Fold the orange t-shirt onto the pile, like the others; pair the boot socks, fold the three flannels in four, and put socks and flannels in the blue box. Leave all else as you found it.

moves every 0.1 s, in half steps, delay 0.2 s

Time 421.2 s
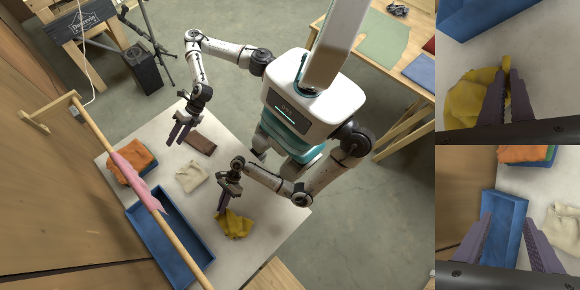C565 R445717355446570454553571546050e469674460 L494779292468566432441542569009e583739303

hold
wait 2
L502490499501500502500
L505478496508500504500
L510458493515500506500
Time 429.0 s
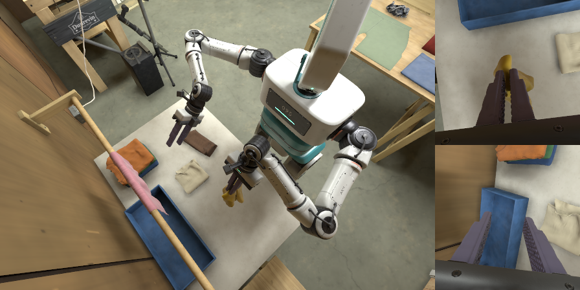C565 R446718354448571452554571545050e470675461 L506711301472593475437502578009e573681270

R517516492486494478500e512512526 L498500494491528494500e524446485
R518516494484494479500 L499498496492526493500e517456492
R516518495486494478500 L498498497491526492500e512464496
R517516492486494478500 L498498497490528493500e510468497
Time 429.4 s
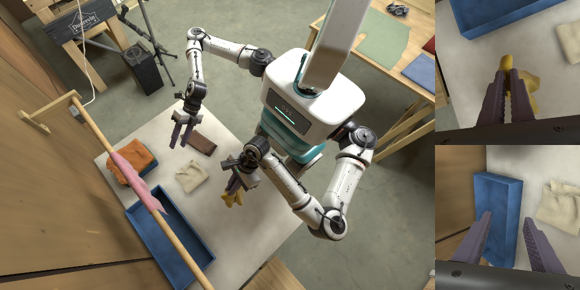C565 R449721353459573445562566542050e472677466 L505711300471592474452509587009e576673268

R518516494486494478500 L499498496490528493500
R518518494486494478500 L499500496491526492500
R518518494486494478500 L498500494491526492500
R517516492486494478500 L496498495490528493500
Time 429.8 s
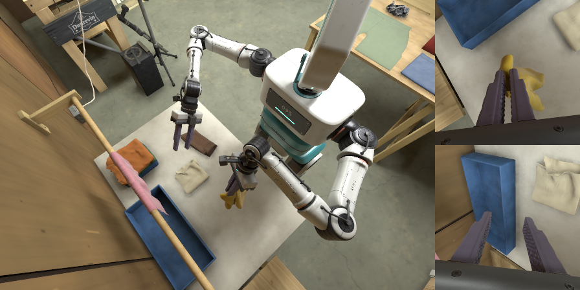C565 R453725352474572436571560538050e475678471 L505711300471592474471518594009e578667267

R518516494486494478500 L498498494491528494500
R518518494486494481500 L499500496491526494500e506492498
R518518494486494481500 L498500497490526493500
R518518494486494478500 L498498497490526493500
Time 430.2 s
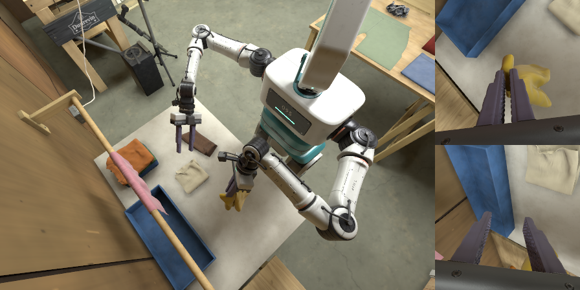C565 R457729350491567426580549535050e477680474 L504710298471592473495526596008e578666267

R517516492486494478500 L496498495491528492500
R517516492486494478500 L498500494491528492500
R518518494486494478500 L498500494490526493500
R518518494486494478500 L498498494491526494500
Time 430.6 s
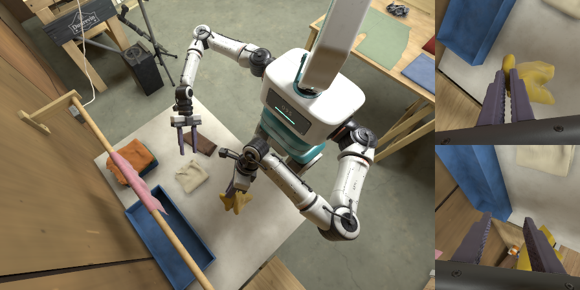C565 R461733349504559419585540534050e478682475 L504710297470592473517533593008e579665267

R517516492486494478500 L499498496491526494500
R518516491486494478500 L499498496490526493500
R520516493486494478500 L496500495490528493500
R518516494484494479500 L496500495491528492500
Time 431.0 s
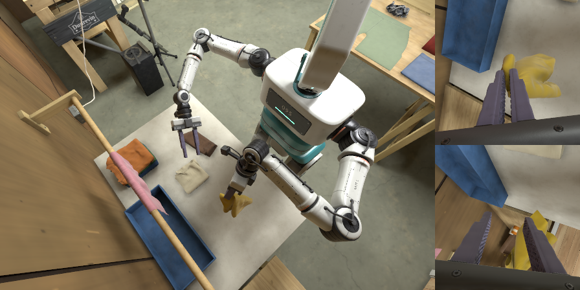C565 R464736348515550415589530534050e478685474 L504710296470591473535537586008e580664266

R517516492486494481500 L499500496491526492500
R517516492487494480500 L499498496491526494500
R518516494486494478500 L496498495491526494500
R518516494486494478500e505548486 L496498495490528493500
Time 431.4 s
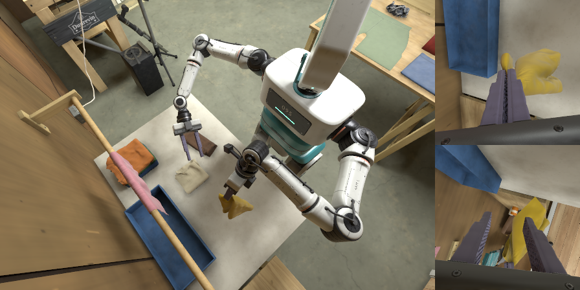C565 R468740346526537411592519535050e477692471 L503710295469591472554541574002e580664266

R517518492486494478500e509558486 L498500497490528493500e504492499
R515516494487494480500e512554486 L499500496492524493500
R514512495488496484500e513546488 L499498496494520495500
R510510497492498489500e511534492 L499500496495514496500
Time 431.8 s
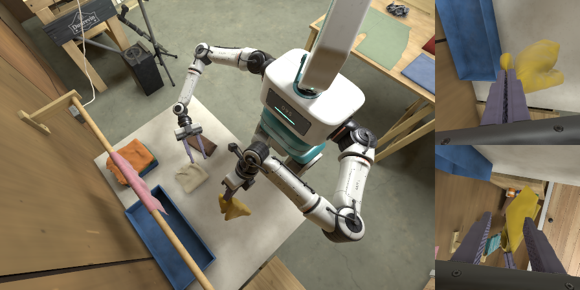C565 R472743344536523409592508538050e478702468 L503710294468591472570542558002e581663266

R506506498497498492500e508520494 L499500498496508498500
L500498500499504498500
R500500500500500500500
R500502500 L500500500
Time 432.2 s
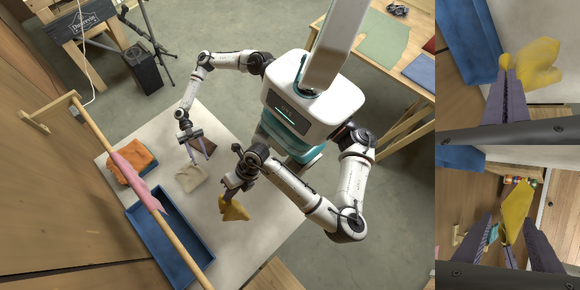C565 R474746344540511409591500541050e481709466 L502710293468590472579542545002e582662266

hold
hold
hold
hold
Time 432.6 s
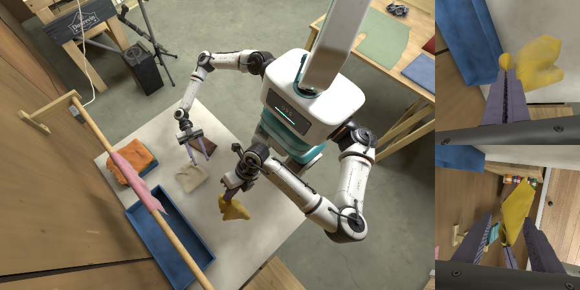C565 R474746343540511409591500541050e481710465 L502710294468591472579542545002e582662266

hold
hold
hold
hold
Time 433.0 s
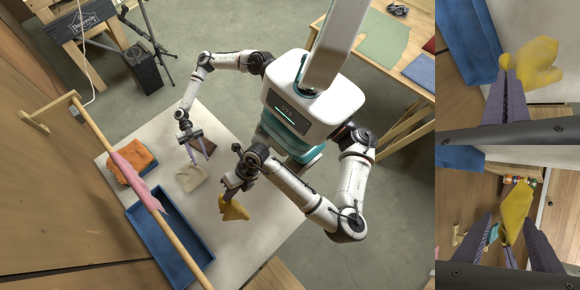C565 R474746343540511409591500541050e481710465 L502710294468591472579542545002e582662266

hold
hold
hold
hold
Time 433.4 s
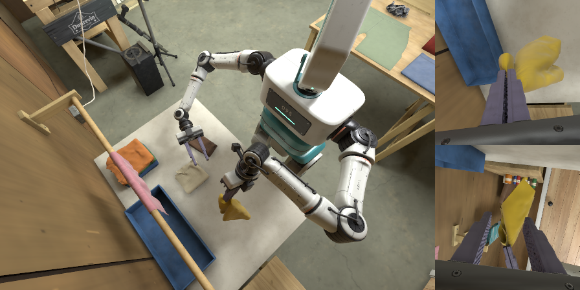C565 R474746343540511409591500541050e481710465 L502710294468591472579542545002e582662266

hold
R502500499 L500498500500502500500
R503498498499500498500 L500496500500504500500
R504496495496500498500e506514498 L498492501500508500500
R504494492496500498500e508520497 L498486501500512500500
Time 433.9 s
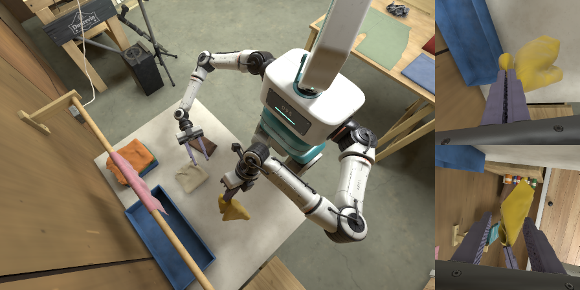C565 R474746343540511409591500541050e481710465 L502710294468591473579542544002e582662266

R507494490494500499500e508520494 L498482501500516500500
R509490488493498498500e507518492 L497478502500518500500
R509490488492498496500e508520491 L497474502500522500500
R509490486492500496500e510524490 L497472502500524500500
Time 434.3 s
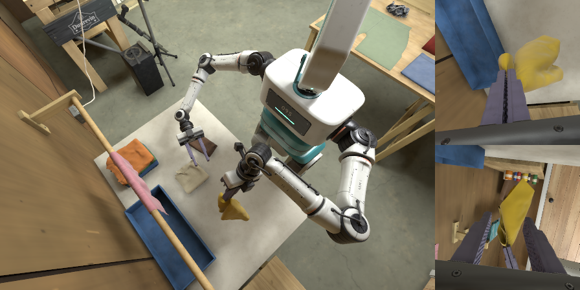C565 R475745342541508409591500541050e482713465 L502707294465591476583542537002e583662265

R511490484492500496500e510524490 L497472502500524500500
R511488484491500494500e509524488 L495472504500526500500
R509488486489500496500e510524487 L495474504500526500500
R509490486490500497500e512524486 L497474502500524500500
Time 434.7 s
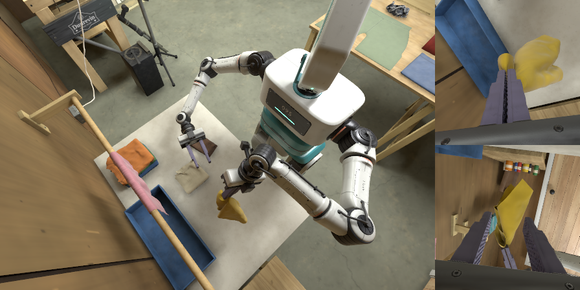C565 R477743339541502409591500541050e484718463 L501702294462591481587542525002e586660264

R511490484492500496500e512524486 L497472502498524501500
R511490484492498496500e512524486 L497472502500524500500
R512490486492498496500e514524485 L497472502500524500500
R512488486491500494500e514524485 L497472502500524500500
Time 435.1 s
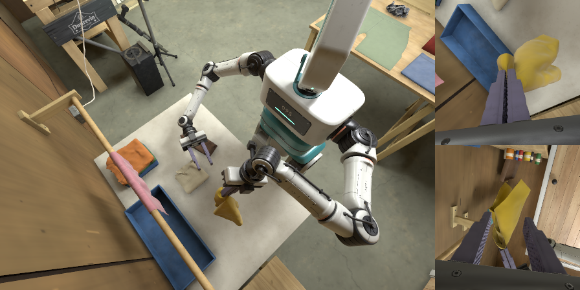C565 R480740335542494409591500542050e486723460 L500695295459590489591542505002e588660264

R509488486491500494500e514524485 L495472504500524500500
R509490486492500496500e514524482 L495472504500524500500
R509490486492500496500e514522482 L495474504500526500500
R511490484490500497500e514522482 L497474502500526500500
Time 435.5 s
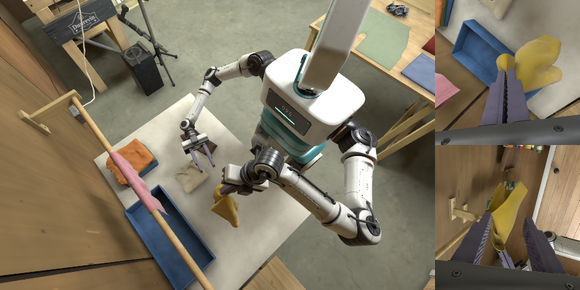C565 R482738332542486410590499543050e489728456 L500689296458591497590542488002e588659264

R511490484490498497500e516524481 L497474502500524500500
R511488484492498496500e517522480 L497472502501524502500
R512488486492500496500e517520480 L497472502500524503500
R509488486492500496500e517520480 L497472502498524501500
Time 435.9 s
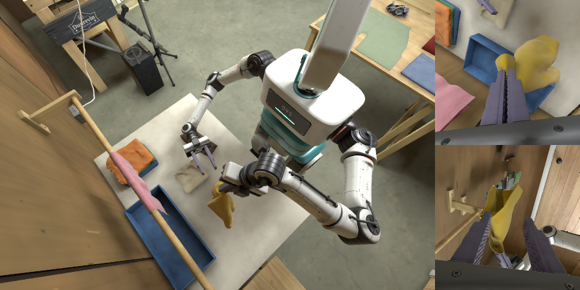C565 R484736329542480412590500543050e492733452 L499684296458591504587542473002e587657265

R509490486492500496500e516522478 L495472504500524500500
R509490486491500494500e518520477 L495472504500524500500
R512490486491498494500e518520477 L497474502500524500500
R511488484490498497500e518518474 L497472502500526500500
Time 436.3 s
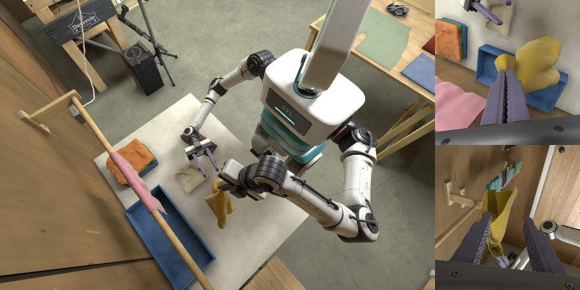C565 R487733326542472413590500544050e496738448 L498677297459590513579542456002e585656266

R511490484492500496500e519518476 L495472504500526500500
R511488484492500496500e520516477 L495472504500524500500
R509490486492500496500e518516477 L497474502500522500500
R509492488492500496500e518514477 L497476502498520501500
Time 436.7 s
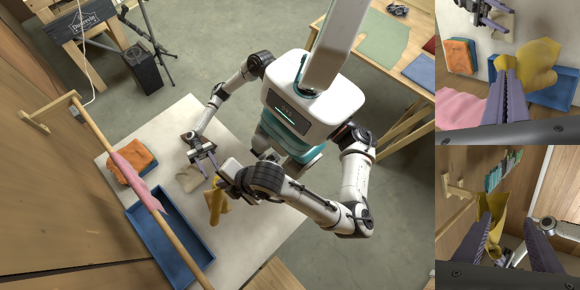C565 R489731322542465416590500544050e500742442 L497671297463590521569542441002e582653268

R507492490493500498500e519512478 L497480502498518501500
R507492490493500498500e517512480 L497482502500516500500
R506494491e514510482 L498486501500514500500
R504496495496500498500e512508486 L498490501500510500500
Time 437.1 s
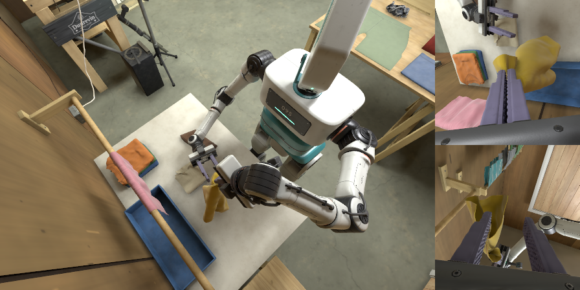C565 R491729320541460418590500544050e504745437 L497666298466590526560542432002e578650272

R503498498e512506489 L500492500500506500500
Re510506490
L500498500
R502498499
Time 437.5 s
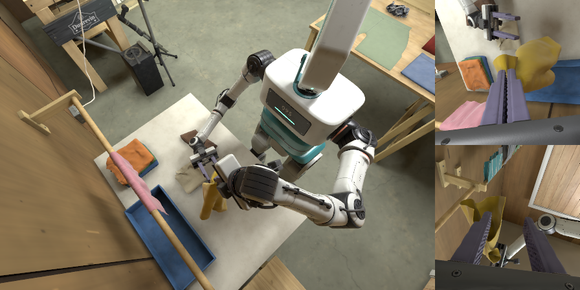C565 R492728318540456420589500545050e507747434 L496663298469590529553542426002e576649274

hold
R500500500
hold
R499500498
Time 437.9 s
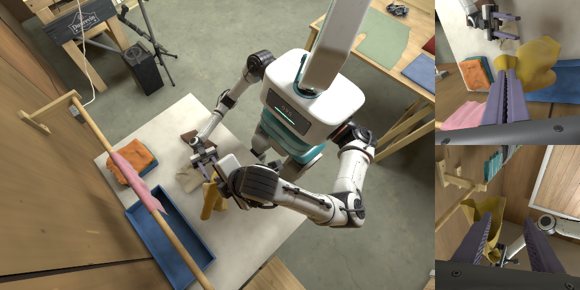C565 R492727318540456420590500545050e508747434 L496662298469590529553542426002e576649274

R501498494
R505494486e508506481 L500500500500502500500
R509488471e515508469
R511486462e508504464
R512482456e501500467
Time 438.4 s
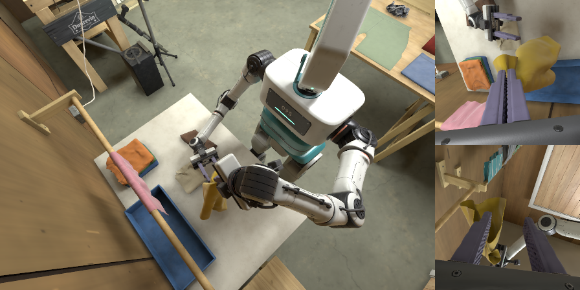C565 R492727317540456420589500545050e509748432 L496663298469590529553542426002e576649274

R515482456
R516482458
R515482459
R515480459
